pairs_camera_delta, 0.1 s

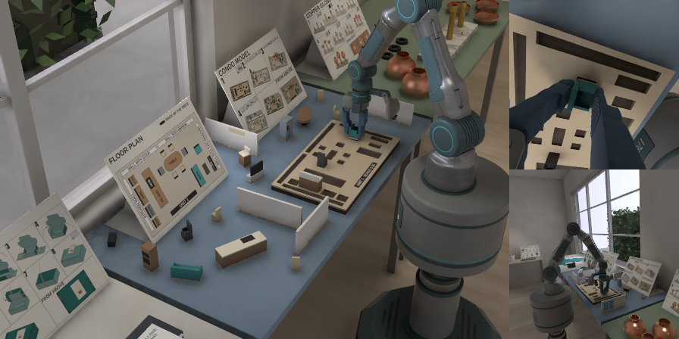R 375 -130 2606, 4 85 52, 87 23 -44, 33. Base. Camera 1463, -1 -81 -58

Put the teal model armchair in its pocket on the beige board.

position x=+0 y=+3 z=+2 rotation rx=+0.1 ry=-0.1 rz=+0.1 grip=-6 | base forward=+0 left=+0 turn_left=+0.0
